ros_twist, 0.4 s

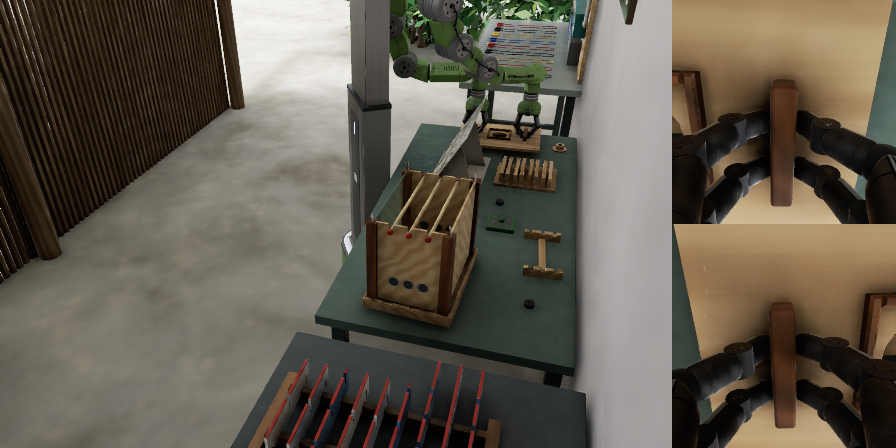R 555 -26 49, 0 0 -100, -87 49 0, 13, tips 18 -15 147, 18 14 147, -18 14 148, -18 -14 147. L 370 76 47, 0 0 -100, -87 49 1, 11, tips 18 12 147, 18 -14 147, -18 -14 147, -18 13 147. Base. Camera -636 -2135 1085, 14 83 -54, 98 -19 -4

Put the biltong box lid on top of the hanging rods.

right_twist: {linear: {x: 0.001, y: -0.002, z: 0.004}, angular: {x: 0.00, y: 0.00, z: 0.00}}
right_gripper: {position: 0.000}
right_thumb: {thumb_x: 0.000, thumb_y: 0.066, thumb_z: -0.043}
right_index: {index_x: 0.000, index_y: -0.091, index_z: -0.071}
right_middle: {middle_x: 0.000, middle_y: -0.091, middle_z: -0.073}
right_ring: {ring_x: 0.000, ring_y: 0.091, ring_z: -0.071}
left_twist: {linear: {x: 0.002, y: 0.001, z: 0.003}, angular: {x: 0.00, y: 0.00, z: 0.00}}
left_gripper: {position: 0.000}
left_thumb: {thumb_x: 0.000, thumb_y: -0.034, thumb_z: -0.027}
left_index: {index_x: 0.000, index_y: 0.045, index_z: -0.045}
left_middle: {middle_x: 0.000, middle_y: 0.047, middle_z: -0.045}
left_ring: {ring_x: 0.000, ring_y: -0.043, ring_z: -0.042}
cmd_vel: {linear: {x: 0.000, y: 0.000}, angular: {z: 0.000}}
